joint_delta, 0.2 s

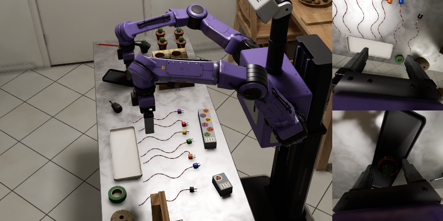R joints 118 53 65 77 -37 -112 57, 570 -372 52, 0 -1 -100, 0 100 -1, 72. L joints 151 5 20 61 24 -114 52, 556 185 238, 0 0 -100, 0 100 0, 94. Torso joints 594. Base. Camera 657 1330 1244, -11 -76 -65, -99 17 -3

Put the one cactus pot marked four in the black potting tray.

R515495500492519478509500 L501500500501499501499500
